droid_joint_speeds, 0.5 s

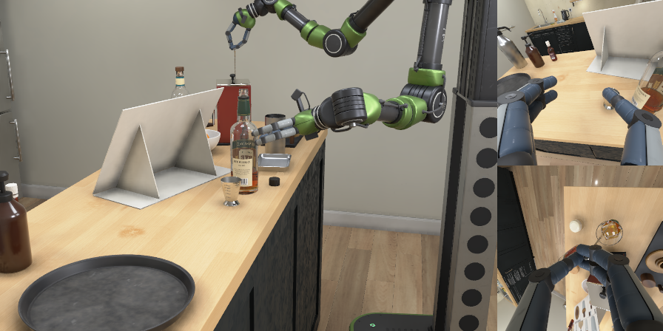R joints 34 38 83 35 -65 147, 716 -540 1254, 43 1 -90, -90 -2 -43, 0, tips 0 -4 144, 12 3 146, -12 3 146. L joints 51 0 103 67 -99 11, 522 448 1129, 94 0 -33, -9 -96 -26, 68, tips 0 43 145, 12 -42 147, -12 -42 146. Torso joints 814. Base. Camera 414 1875 1491, 10 -95 -29, -100 -10 -1

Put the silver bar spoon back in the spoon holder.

[0.06, -0.06, 0.12, 0.04, -0.07, -0.01, 1.00, 0.000, 0.000, 0.000, 0.000, 0.000, 0.000, 0.000, 0.000, 0.000, 0.01, -0.01, 0.01, 0.00, -0.01, 0.00, 0.46, 0.000, 0.000, 0.000, 0.000, 0.000, 0.000, 0.000, 0.000, 0.000, 0.000, 0.000, 0.000, 0.000]
